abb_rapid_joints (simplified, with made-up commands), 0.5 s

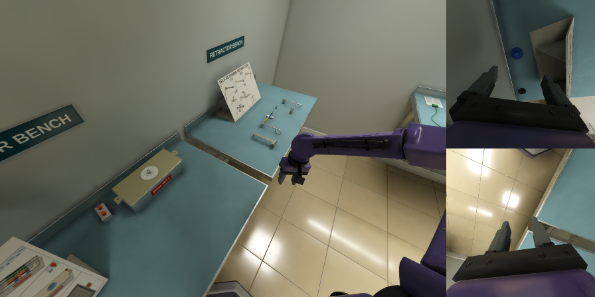R joints 131 45 24 105 -50 -62 59, 488 -306 953, 0 0 -100, 13 99 0, 44. L joints 153 11 -59 102 33 -62 73, 313 612 1107, -4 7 -100, -84 -54 0, 92. Torso joints 820. Base. Camera 130 -7 1538, 69 -6 -72, -9 -100 0
T_ROB_R: MoveAbsJ [130.6,45.2,24.2,105.0,-50.2,-61.6,59.3], v10, fine, tool0;
T_ROB_R: g_MoveTo 44.3;
T_ROB_L: MoveAbsJ [152.9,10.8,-58.6,102.3,33.4,-62.4,72.6], v10, fine, tool0;
T_ROB_L: g_MoveTo 91.7;
Set_torso [820.5];
Set_base [0.0,0.0,0.0];

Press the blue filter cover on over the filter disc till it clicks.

T_ROB_R: MoveAbsJ [130.6,45.1,24.2,105.0,-50.2,-61.7,59.4], v10, fine, tool0;
T_ROB_L: MoveAbsJ [139.7,26.4,-52.7,99.4,32.5,-42.4,66.4], v300, fine, tool0;
